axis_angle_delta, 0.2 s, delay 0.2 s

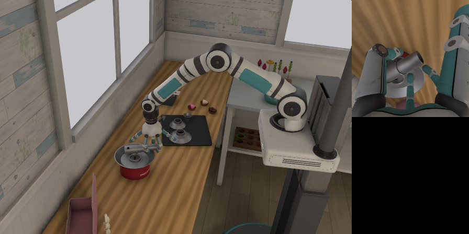R 660 -86 902, -7 -1 -100, -16 99 0, 63, tips 0 -39 146, 111 -36 131, 23 32 147, -23 32 146, -113 -36 129. Base. Camera 418 1352 2004, 8 -84 -53, -99 -12 5

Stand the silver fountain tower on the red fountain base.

position: 0.0 0.0 -0.4; rotation: -0.34 -0.93 0.13 0.1; gripper: 5.0; thumb: 0.0 0.7 0.0; index: 0.2 -0.1 -0.2; middle: -0.5 -0.6 0.0; ring: 0.4 -0.5 0.0; little: 0.0 0.0 0.0
